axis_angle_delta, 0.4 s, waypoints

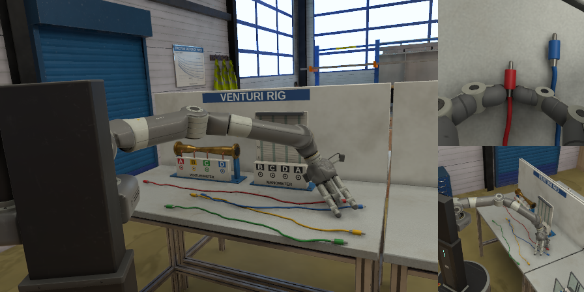R 315 -786 7, -12 -46 -88, -99 14 6, 7, tips 0 -18 158, 30 121 160, 0 12 162, -30 126 156. Base. Camera -824 -316 479, 98 -4 -20, -5 -100 -6

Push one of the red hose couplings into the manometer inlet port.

position: -0.1 0.0 0.2; gripper: 0.0; thumb: 0.0 1.7 -1.2; index: 0.0 -0.9 0.7; middle: 0.0 -2.8 -2.1; ring: 0.0 -0.8 0.6
base: 0.0 0.0 0.0
